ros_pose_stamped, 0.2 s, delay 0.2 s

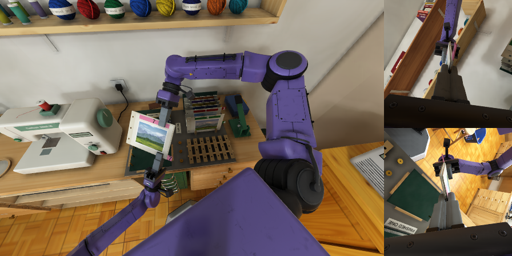R 441 -103 1025, -42 57 -71, -42 57 71, 4. L 370 -42 932, 42 -57 71, 42 -58 -70, 4. Base. Head -31 54. Camera 113 -38 1424, 50 -31 -81, -52 -85 0
right_pose: {position: {x: 0.4410, y: -0.1033, z: 1.0251}, orientation: {x: 0.287, y: -0.879, z: -0.363, w: 0.119}}
right_gripper: {position: 0.0037}
left_pose: {position: {x: 0.3698, y: -0.0419, z: 0.9321}, orientation: {x: -0.120, y: 0.361, z: -0.880, w: 0.286}}
left_gripper: {position: 0.0037}
base: {forward: 0.0000, left: 0.0000, turn_left: 0.000}
head: {pan: -0.546, tilt: 0.939}

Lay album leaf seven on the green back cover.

right_pose: {position: {x: 0.4403, y: -0.1029, z: 1.0250}, orientation: {x: 0.287, y: -0.879, z: -0.363, w: 0.119}}
right_gripper: {position: 0.0297}
left_pose: {position: {x: 0.3698, y: -0.0419, z: 0.9321}, orientation: {x: -0.119, y: 0.361, z: -0.880, w: 0.286}}
left_gripper: {position: 0.0000}
base: {forward: 0.0001, left: 0.0000, turn_left: 0.001}
